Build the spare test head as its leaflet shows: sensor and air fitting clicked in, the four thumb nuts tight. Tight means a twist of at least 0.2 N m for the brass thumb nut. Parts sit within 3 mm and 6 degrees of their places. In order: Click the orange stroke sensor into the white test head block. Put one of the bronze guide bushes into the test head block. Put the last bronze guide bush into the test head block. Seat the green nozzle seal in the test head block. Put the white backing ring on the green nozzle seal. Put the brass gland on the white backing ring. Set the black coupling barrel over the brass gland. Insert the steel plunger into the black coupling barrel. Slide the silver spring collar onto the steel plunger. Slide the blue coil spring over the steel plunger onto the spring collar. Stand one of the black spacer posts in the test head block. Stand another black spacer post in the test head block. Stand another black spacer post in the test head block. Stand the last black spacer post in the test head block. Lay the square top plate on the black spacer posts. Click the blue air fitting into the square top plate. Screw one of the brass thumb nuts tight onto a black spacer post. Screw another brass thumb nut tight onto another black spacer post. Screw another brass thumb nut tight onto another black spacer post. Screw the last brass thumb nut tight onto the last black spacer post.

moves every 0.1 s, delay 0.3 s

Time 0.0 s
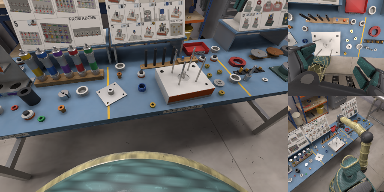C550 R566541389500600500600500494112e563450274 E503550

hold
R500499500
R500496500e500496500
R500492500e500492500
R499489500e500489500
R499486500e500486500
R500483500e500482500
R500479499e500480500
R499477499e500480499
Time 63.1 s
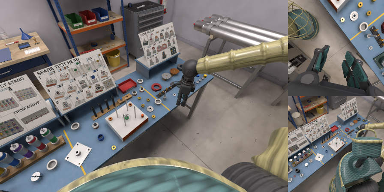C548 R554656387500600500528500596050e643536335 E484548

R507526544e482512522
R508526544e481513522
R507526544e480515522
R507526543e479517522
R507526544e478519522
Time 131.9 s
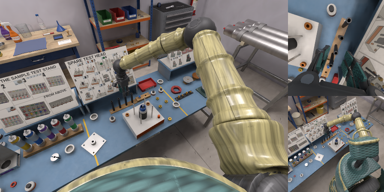C548 R460681423500600501444500583040e550556381 E484548

R500518500
R500512500
R500507500
R500504499
R500502499
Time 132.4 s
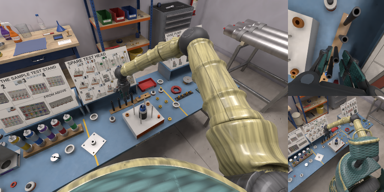C548 R460693423500600500444500583032e547564382 E484548

hold
R500500500500500500474
hold
hold
hold
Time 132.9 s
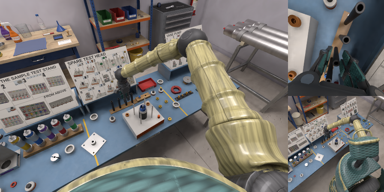C548 R461695423500600501444500583032e547565382 E484548

hold
hold
R499487500
R500474499
R503463494500495500500e513477498
R506458488499489500500e521473496
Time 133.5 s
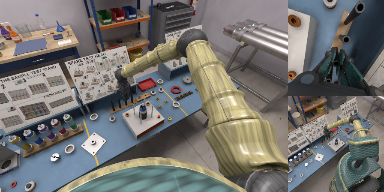C548 R461695423500600500444500583012e547563382 E484548

R510456482499488500500e523470495
R513455476499489500500e527468493
R514456473500489500500e528467491
R515456471499488499500e528467489
R516457471499488499500e528470488
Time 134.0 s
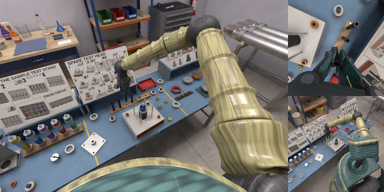C548 R464673417500600501433499574012e559547379 E484548

R516457471499488500500e530472487
R516458471499488500500e529474486
R516458471499488499500e528476485
R515465471499487499500e526481486
R514474474499487499500e522487489
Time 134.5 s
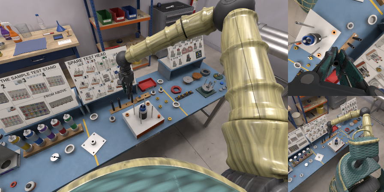C548 R473650402499600501418499557012e575530372 E484548

R509493483499490499500e512496495
R504508493499493500500
R500514498499496500500
R499510500
R500506500
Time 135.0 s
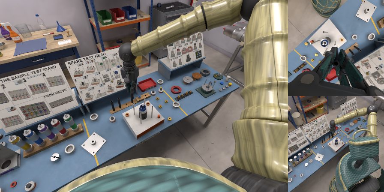C548 R479637390500600501408499538012e584525368 E484548

R500504499
R500503499
R499503500
hold
hold
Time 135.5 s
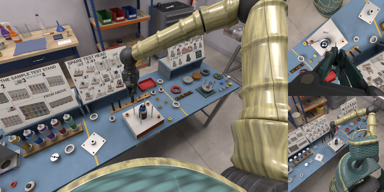C548 R480642389500600500407500536012e583526369 E484548

R500499499
hold
R500501500
R500505500501500500500
R501510499
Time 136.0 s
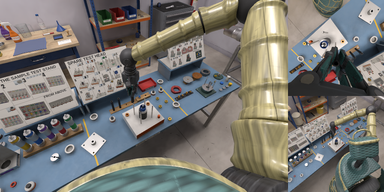C548 R480643389500600500407500536012e583527369 E484548

R501511499
R500511499e497508504
R500515499e496510505
R500520500e495510505
R500525500e493513506
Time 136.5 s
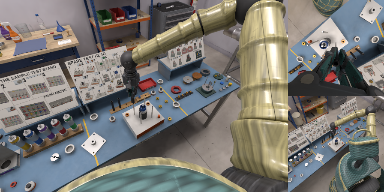C548 R480647389500600501407499536012e582529370 E484548

R500528499e492515507
R500529500e492515507
R500529500e491517507
R500529500e492516506
R500529499e491517506
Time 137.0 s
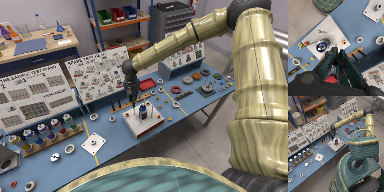C548 R480660389500600501407499536012e578536373 E484548

R500527499e491517506
R500524499501500500500e493515505
R500519500
R500513499
R500505499
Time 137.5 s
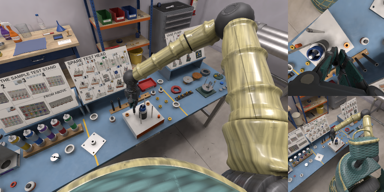C548 R480676389500600501407499536012e574545377 E484548

R500501499
hold
hold
R500501499500500500514
R500501499500500500510
hold
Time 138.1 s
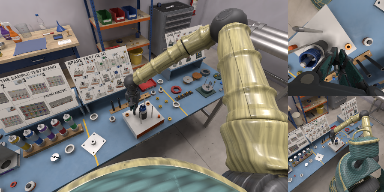C548 R480680389500600502407499536012e573546377 E484548

R499499500
hold
hold
hold
R500487500
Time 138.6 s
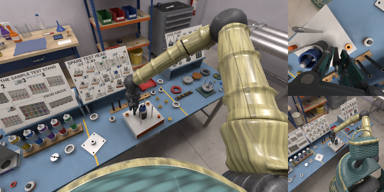C548 R480680389500600502407499536022e572547377 E484548

R500474500e509485495
R499465501500503500500e510483494
R499463503499508500524e509480493
R498464513499513500500e506481493
R495469523499516500500e502486495
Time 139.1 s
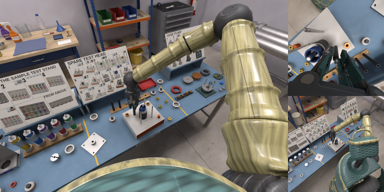C548 R480671389500600502408499538022e575542376 E484548

R493482536500518500500e493499501
R491496546500517499500e488507505
R490509549500515500500e482515508
R490517549500513500500e480520509
R491522547500512500500e477525510
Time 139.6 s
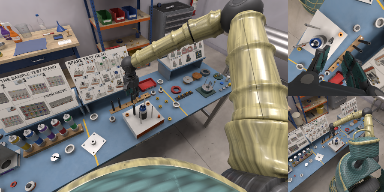C548 R477659405500600501422500563046e574537375 E484548

R493526543501512500500e478526509
R495529530501512500500e482524507
R497528516501510500500e487520505
R499521507501506500500
R500513502
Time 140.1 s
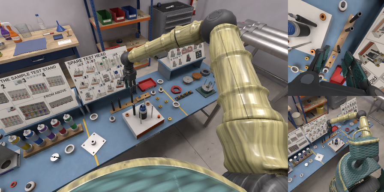C548 R473671428500600499440501580046e563550379 E484548

R500507499
R500504499
hold
hold
hold
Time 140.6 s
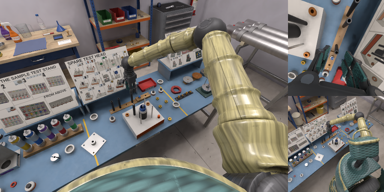C548 R472678430500600500444500583046e560555380 E484548

R499510501500500500486
R499520502
R499526502
R499526501e494517502
R499524500e495518502
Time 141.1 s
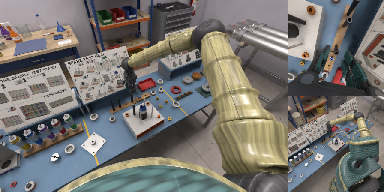C548 R472682430500600500444500583031e559558381 E484548

R500520499e497513501
R500513500e497509501
R500508500
R500504500
R500501500
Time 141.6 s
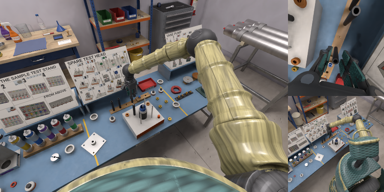C548 R472694430500600499444501583032e556566382 E484548

hold
R500500499501500500474
hold
R500500500500500500500
hold
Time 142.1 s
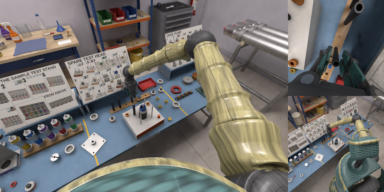C548 R472695430500600500444500583027e556566382 E484548

hold
hold
R499488500
R500476499500499500500
R502467497500494500500e513479497
R506464493500489500500e518477496
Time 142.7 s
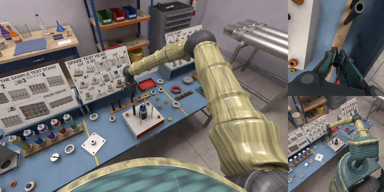C548 R472695430500600500444500583012e556565382 E484548

R511460488499487500500e524473494
R515458482499487500500e529471492
R519458479499486500500e532470490
R520458477499486499500e534471488
R520459477499486499500e534475487
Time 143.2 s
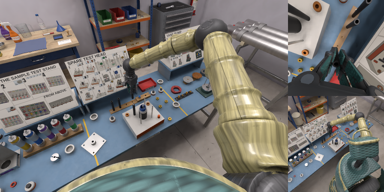C548 R476676426500600501432499573012e567551379 E484548

R520459477499485499500e533477486
R521459477499485500500
R521460476499485500500
R521461476499485499500e533481482
R521463476499486499500
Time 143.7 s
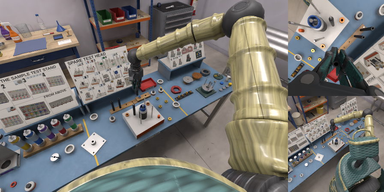C548 R487653414500600501414499552012e586536371 E484548

R517476481499486499500
R512491487499486500500
R505505493499490500500
R501511498499495499500
R500512499500498499500
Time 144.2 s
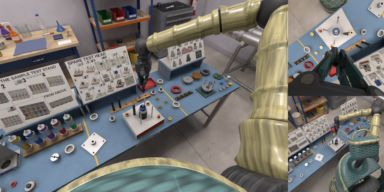C548 R497636403500600501404499526012e600529363 E484548

R499509499500499500500e501507503
R500505499
R500503500
R500503500
R499503500
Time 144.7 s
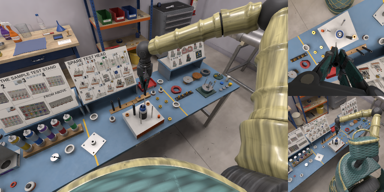C548 R499641402500600500402500519012e601532364 E484548

hold
hold
hold
R499506499
R499513499
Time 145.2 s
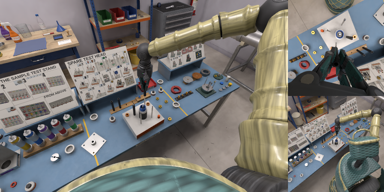C548 R499642402500600500402500519012e600532365 E484548

R499514499
R500512500
R500513500
R500516500e500509503
R500522500e498514505
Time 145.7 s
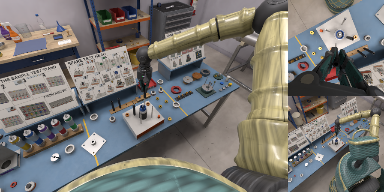C548 R498648402500600500402500519012e599534366 E484548

R500528500
R499531499
R499531499
R499531499e494517507
R500530499e497519506
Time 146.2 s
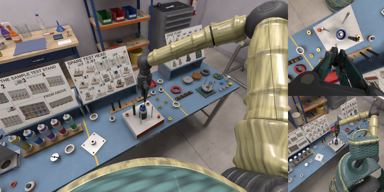C548 R498661402500600500402500519012e595541369 E484548

R500529499
R500526500
R499520499
R500513499
R500506500
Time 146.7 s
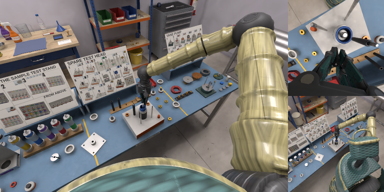C548 R498678402500600500402500519012e591549373 E484548

R500503500
hold
hold
R500503500500500500514
R500503500500500500510
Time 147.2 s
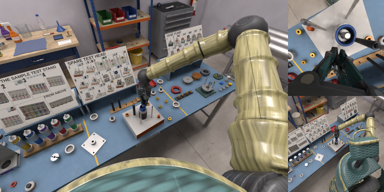C548 R498681402500600500402500519012e590551374 E484548

hold
hold
hold
hold
hold
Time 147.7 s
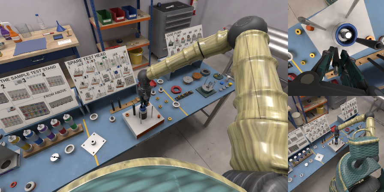C548 R498682402500600500402500519022e590551374 E484548

hold
R500487500e506495497
R499474500500501500500e511487494
R498465500500504500500e509482493
R496464500500508500524e507479493
R488465502500513500500e498481496
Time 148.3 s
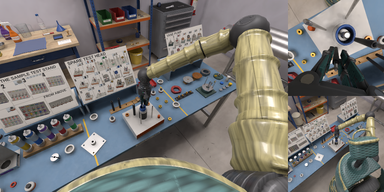C548 R498676402499600500402499520022e592549372 E484548

R479470506500517500500e486485501
R468480509500519500500e473489506
R458489511500519499500e461496511
R453500513500517499500
R450508514500516500500
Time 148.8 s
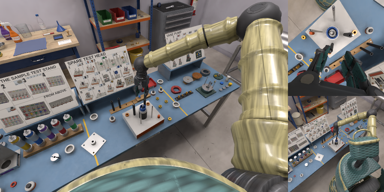C548 R490659404499600501410499544046e588540372 E484548

R449513514500515501500
R449516514501514501500e450515510
R451521513501514500500e450521509
R455524512501514500500e453524507
R469526509501513501500e465520504
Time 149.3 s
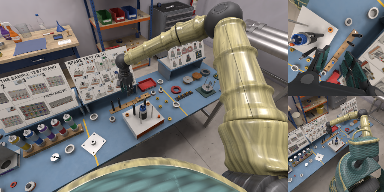C548 R463664412500600500428500569046e560544378 E484548

R483525504501511501500e478515502
R494519502e489513502
R500513500
R501507500
R500504500
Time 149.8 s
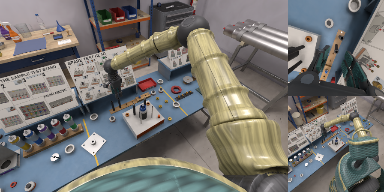C548 R448676415500600500444500583046e543554381 E484548

R500502500
R500501500500501500500
hold
hold
R501509500500499500486
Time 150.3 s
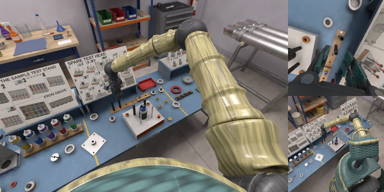C548 R448678416500600500444500583046e543556381 E484548

R501519501
R501525501
R500524501e495518502
R500522500
R500518500
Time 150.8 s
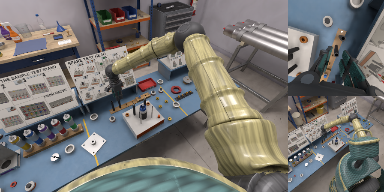C548 R449685416500600500444500583032e541560381 E484548

R500512500
R500507500
R500503500
R500502499
R500501500
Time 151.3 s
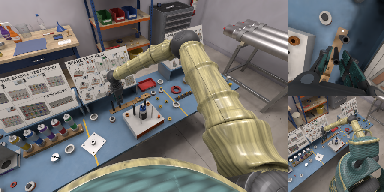C548 R449694416500600500444500583032e540566381 E484548

R500501500500500500474
hold
hold
hold
hold
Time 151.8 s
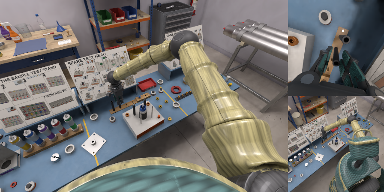C548 R449695416500600500444500583016e539566382 E484548

hold
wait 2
R500487499
R500473499500501500500e507482499
R500461500500503500500e510475498
R502455498500506500500e513471497
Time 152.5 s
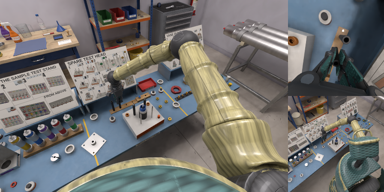C548 R449693416500600500444500583012e540565381 E484548

R505449497500508499500e515467496
R509449494499509499500
R516451490499510500500
R523454485499511500500e530464491
R528460479499511500500e535466489
